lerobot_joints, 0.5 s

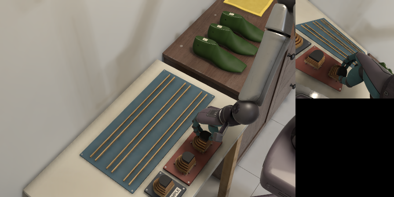R joints 43 63 52 143 33 -60 -56, 381 55 79, 2 0 -100, 100 0 2, 31, tips 15 23 125, 24 69 126, 6 69 126, -10 40 66, -22 39 60. Torso joints 757. Base. Camera 29 710 1211, 42 -46 -78, -79 -61 -6
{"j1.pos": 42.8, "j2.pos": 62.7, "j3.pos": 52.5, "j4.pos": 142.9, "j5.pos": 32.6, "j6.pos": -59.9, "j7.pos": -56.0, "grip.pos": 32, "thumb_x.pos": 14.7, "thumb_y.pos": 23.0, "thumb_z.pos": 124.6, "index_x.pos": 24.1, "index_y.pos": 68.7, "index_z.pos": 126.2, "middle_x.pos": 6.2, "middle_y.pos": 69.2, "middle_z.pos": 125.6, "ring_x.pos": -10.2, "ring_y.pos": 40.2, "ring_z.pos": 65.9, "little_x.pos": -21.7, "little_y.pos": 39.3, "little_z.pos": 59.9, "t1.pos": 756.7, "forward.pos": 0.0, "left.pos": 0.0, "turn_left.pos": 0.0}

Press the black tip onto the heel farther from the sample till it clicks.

{"j1.pos": 43.0, "j2.pos": 61.7, "j3.pos": 53.2, "j4.pos": 143.2, "j5.pos": 33.5, "j6.pos": -59.5, "j7.pos": -56.1, "grip.pos": 15, "thumb_x.pos": 15.8, "thumb_y.pos": 35.4, "thumb_z.pos": 121.3, "index_x.pos": 22.7, "index_y.pos": 60.7, "index_z.pos": 123.9, "middle_x.pos": 6.2, "middle_y.pos": 64.6, "middle_z.pos": 123.6, "ring_x.pos": -10.3, "ring_y.pos": 40.2, "ring_z.pos": 62.9, "little_x.pos": -20.7, "little_y.pos": 39.3, "little_z.pos": 56.9, "t1.pos": 756.8, "forward.pos": 0.0, "left.pos": 0.0, "turn_left.pos": 0.0}
